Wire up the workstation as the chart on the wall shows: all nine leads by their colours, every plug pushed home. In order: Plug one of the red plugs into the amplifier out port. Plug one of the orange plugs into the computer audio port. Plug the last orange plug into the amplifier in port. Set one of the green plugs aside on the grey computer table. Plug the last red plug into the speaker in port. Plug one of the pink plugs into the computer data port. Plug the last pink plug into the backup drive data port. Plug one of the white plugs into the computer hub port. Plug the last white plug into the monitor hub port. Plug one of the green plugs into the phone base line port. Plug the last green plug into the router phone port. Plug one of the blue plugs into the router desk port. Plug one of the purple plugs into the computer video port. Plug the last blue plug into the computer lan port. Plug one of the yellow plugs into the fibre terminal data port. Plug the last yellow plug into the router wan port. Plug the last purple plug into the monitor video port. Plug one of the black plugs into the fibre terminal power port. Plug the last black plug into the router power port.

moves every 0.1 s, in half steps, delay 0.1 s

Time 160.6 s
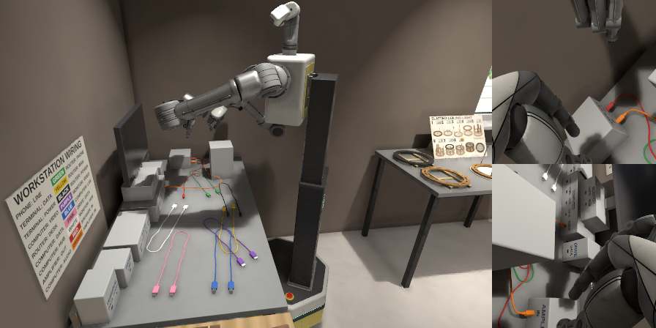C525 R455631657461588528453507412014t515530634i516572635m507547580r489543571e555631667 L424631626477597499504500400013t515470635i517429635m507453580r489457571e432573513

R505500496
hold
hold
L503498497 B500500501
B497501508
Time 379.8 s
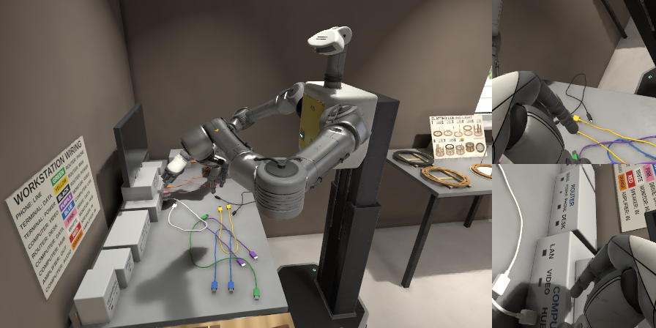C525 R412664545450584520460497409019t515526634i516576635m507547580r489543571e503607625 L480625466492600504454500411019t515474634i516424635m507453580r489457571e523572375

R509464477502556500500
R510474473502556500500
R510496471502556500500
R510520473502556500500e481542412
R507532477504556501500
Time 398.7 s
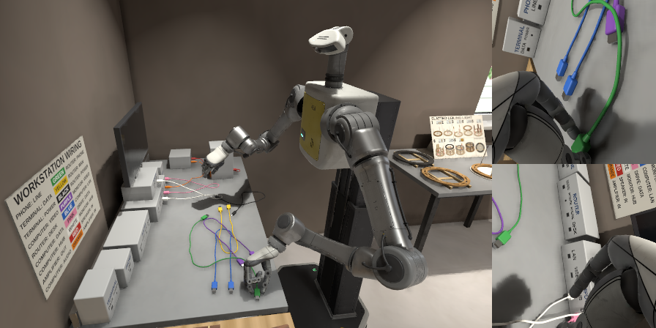C525 R462654548463587533433500426018t515526634i517575635m507547580r489544571e537639621 L514691415500584446600500500007t516466635i517434636m507453580r489457571e601632381

Lt501492498i502509497m500500499r500500499
R502498500 Lt501482494i503518493m500500496r500500497
Lt503475490i505525489
Lt502476491m500500496r500500497
L502502502t502475491i503526489m500500497r500500497
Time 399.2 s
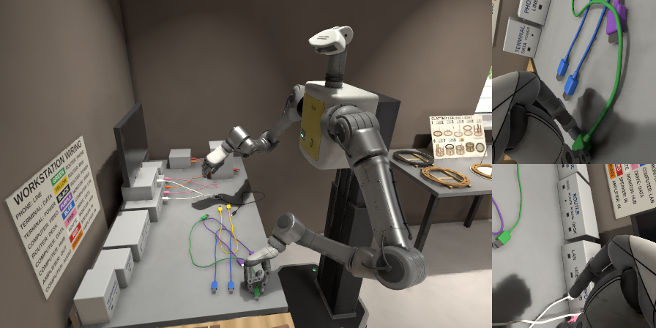C525 R462653548463587533433500426018t515526634i517575635m507547580r489544571e537639621 L514691414500584446600500501004t516464634i522436636m507453576r489457568e601632381

Lt503476491m500500497r500500497
Lt503475491m500500497r500500497
Lt503474490i499524489m500500497r500499497
L504504501
L504492501t504474490m500500497r500499497
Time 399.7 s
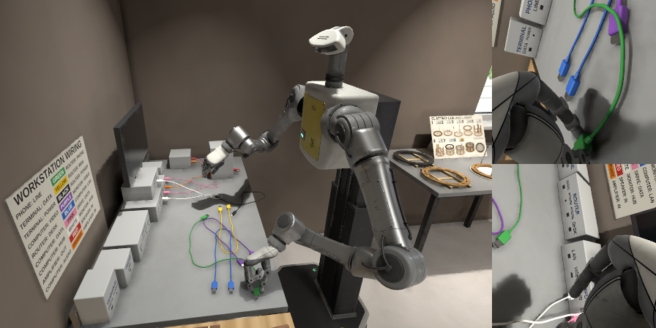C525 R462654548463587533433500426018t515526634i517575635m507547580r489544571e536639621 L514690414500584446600500501004t516465634i523436636m507453571r489456563e601632381

L500474502500502498500
L487442495500504500500t505478492i498522491m500499497r500499498
L474420488500508500500t505486496i496515495r500498499e472468468
L455412482500514500500t505489497i495512496m500499498e456456456
L439410477498518500500t505489497e449448453
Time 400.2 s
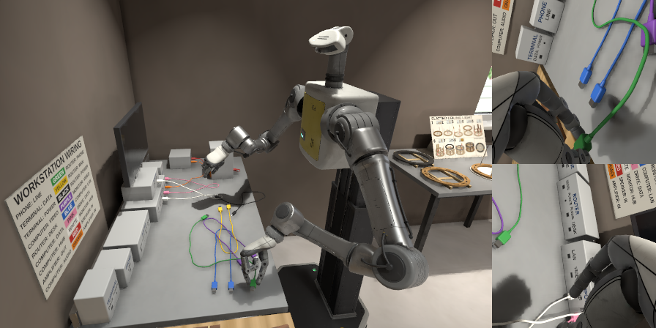C525 R462653548463587533433500426018t515526634i517575635m507547580r489544571e536639621 L510678413498584446600500495005t516465634i520435636m507452568r489454560e598628377

L430412473500522500500t506486496i501514495e447438452
L428416473500524500500t506483495i503516494e449428453
L426416472500524502500t506480494i503519493m500500501e452422453
L426416470500526502500t506478492i503521491
L426418470502528500500t506476491i504524490
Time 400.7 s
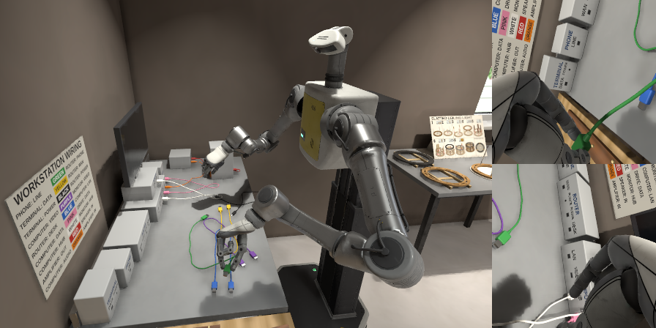C525 R462654548463587533433500426018t515526634i517575635m507547580r489544571e537639621 L490655405486584447597500474005t516465634i517435636m507451567r489453560e584610365

L424418470502528500500t507475490i505525489
L424418470502528502500t507475491
L424420470502530502500t507475491
L424420470500532500500t507475491
L423418470500532500500t507475490
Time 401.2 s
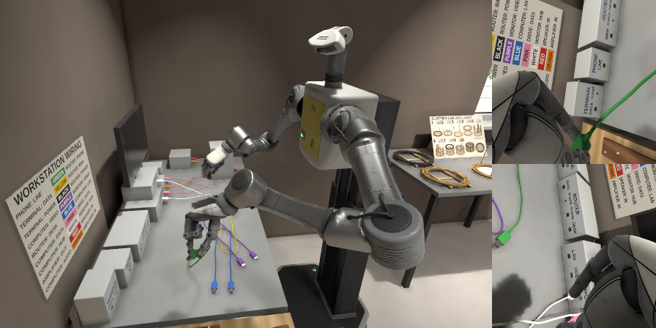C525 R462653548463587533433500426018t515526634i517575635m507547580r489544571e537639621 L466631396472584454584499446005t516464634i517435636m507452568r489453560e573582356

L421420469502532502500t507475490
L420426473502530502500t507475490
L413442486502530502500t506475491
L409470506502532500500t506475491
L422516533500532500500t506475491
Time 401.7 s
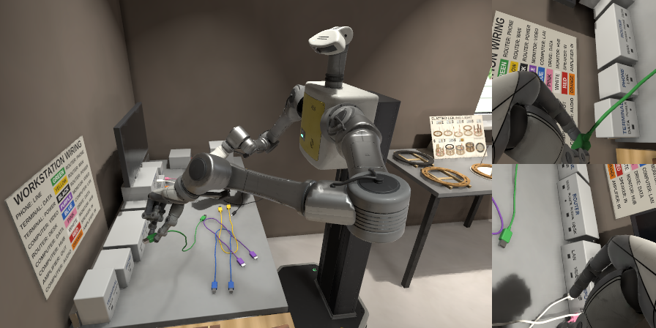C525 R462653548463587533433500426018t515526634i517575635m507547580r489544571e537639621 L444615391460584463567500426005t516464634i517435636m507452568r489453560e563570356

L440556553500530502500t506475490
L458580563500530502500t506475490
L470590565500530502500t506475490
L476592567500528500500t506475491
L476592567500526500500t506476491
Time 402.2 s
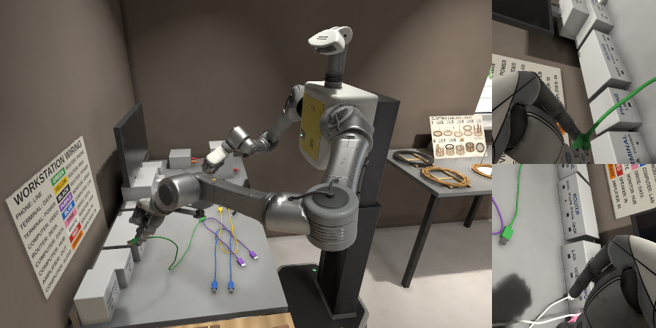C525 R462653548463587533433500426018t515526634i517575635m507547580r489544571e537639621 L430633406451584476544500410005t516464634i517435636m507451568r489453560e546581363

L474590566500526502500t506476491
L474590566500524502500t506475490
L474590566500522500500t506475490
L476588565500520500500t506475490
L478580557500516500500t506475491
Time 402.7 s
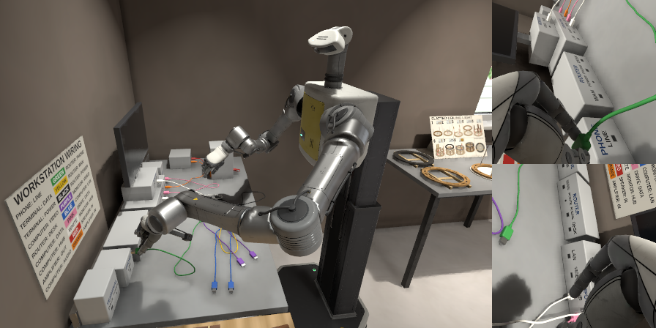C525 R462654548463587533433500426018t515526634i517575635m507547580r489544571e537639621 L422658424447584488522500402005t516464634i517435636m507451568r489453560e533595374

L482574547500512500500t506476491
L488560528500508500500t506476491
L492550511t506475490
L494548501t506475490
L494548499t506478492i504523491
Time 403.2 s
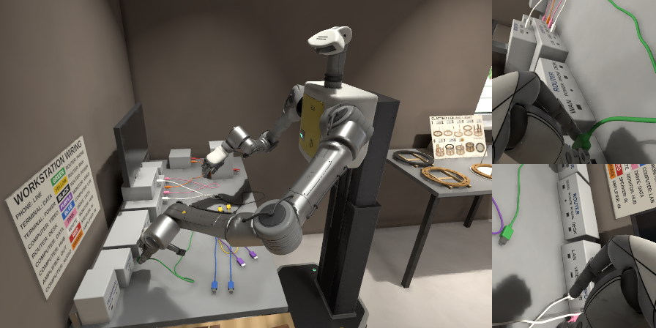C525 R462654548463587533433500426018t515526634i517575635m507547580r489544571e537639621 L417676433447584493514500401005t516464634i517435636m507451568r489453560e525605385

L494542499t506476491i504525490
L496532501t506476491i503525489
L498518502t506479492i500523490
L498508502t506487496i494516493m500500499
Lt506489497i493513495
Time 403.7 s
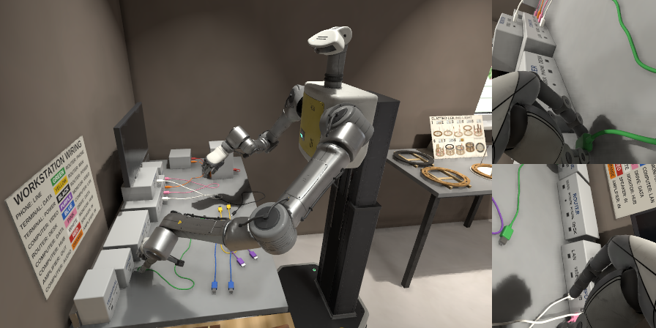C525 R462654548463587533433500426018t515526634i517575635m507547580r489544571e537639621 L415686433447584493514500401005t516464634i521436636m507451568r489453560e522611391

Lt506488497i500511497
Lt506487497i501510497
L502498500t506487496
Lt506488497i502512496
Lt506489497
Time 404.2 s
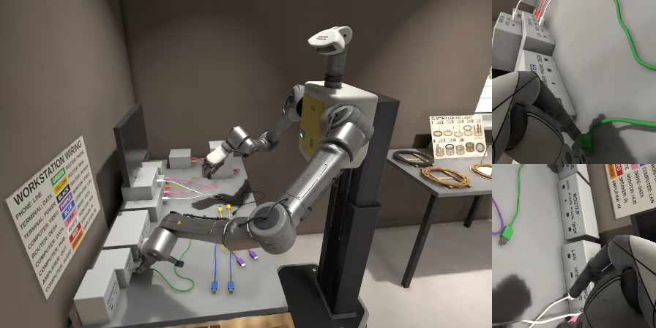C525 R462654548463587533433500426018t515526634i517575635m507547580r489544571e537639621 L415686432447584493514500401005t516465634i517435636m507451567r489453560e522611392

Lt506489497
Lt506488497
Lt506488497
Lt506488497
Lt506488497
Lt506488497
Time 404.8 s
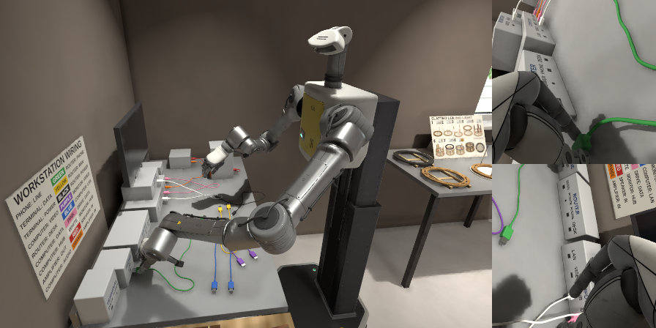C525 R462654548463587533433500426018t515526634i517575635m507547580r489544571e537639621 L415686432447584493514500401006t516465634i517435636m507451567r489453560e522611392

L498496500t506488497
L496494499t506488497
L494494501500500502500t506488497
L494496501t506488497
L494498499t506488497
